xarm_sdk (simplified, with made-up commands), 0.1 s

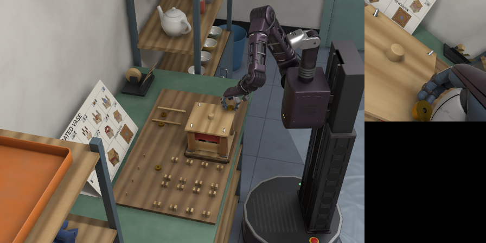R 353 34 191, -1 0 -100, 88 -48 0, 28, tips 11 20 104, 20 60 105, 5 61 106, -9 36 47, -18 35 43. Base. Camera 491 1536 1468, 3 -74 -67, -100 -1 -4
arm.set_servo_cartesian([352.7, 33.9, 190.9, -179.8, 0.3, 61.6])
arm.set_gripper_position(298)
arm.move_thumb(11.0, 19.6, 103.7)
arm.move_index(20.1, 59.5, 105.0)
arm.move_middle(5.1, 61.3, 105.6)
arm.move_ring(-8.7, 36.5, 46.8)
arm.move_little(-18.2, 34.9, 42.7)
base.move(0.0, 0.0, 0.0)

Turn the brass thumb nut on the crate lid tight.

arm.set_servo_cartesian([351.6, 33.1, 190.6, -179.8, 0.2, 88.3])
arm.set_gripper_position(333)
arm.move_thumb(11.6, 17.8, 103.6)
arm.move_index(20.1, 61.0, 105.0)
arm.move_middle(5.1, 61.7, 105.6)
arm.move_ring(-8.7, 34.9, 49.8)
arm.move_little(-18.2, 34.0, 45.7)
base.move(0.0, 0.1, 0.0)
